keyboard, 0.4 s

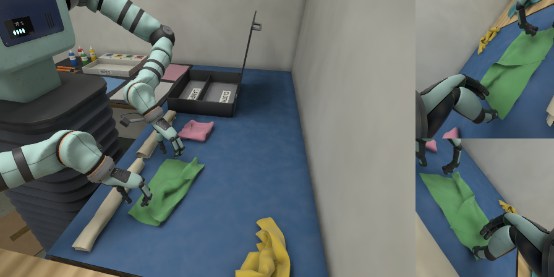R -184 489 416, 3 100 0, 100 -3 -4, 26, tips 13 20 105, 18 59 105, 3 58 105. L -120 487 605, 4 100 -2, -88 4 48, 32, tips 12 -17 105, 18 -62 105, 3 -61 105. Base. Camera 527, 0 58 81, 100 0 0

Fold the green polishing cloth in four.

R> a5 f4 s3 e3 x1 index 0 -1 0 L> a1 f6 s1 q1
